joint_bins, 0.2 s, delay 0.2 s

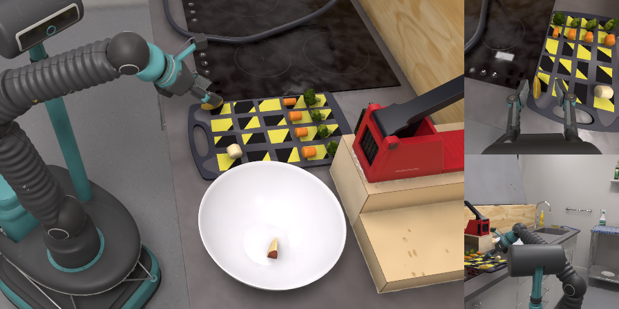R joints -33 -16 81 20 73 154, 359 287 977, 36 63 -69, 87 -50 0, 48. Torso joints 67. Camera 803 -348 1708, -32 55 -78, 83 56 6

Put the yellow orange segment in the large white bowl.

127 128 128 129 129 127 128 128
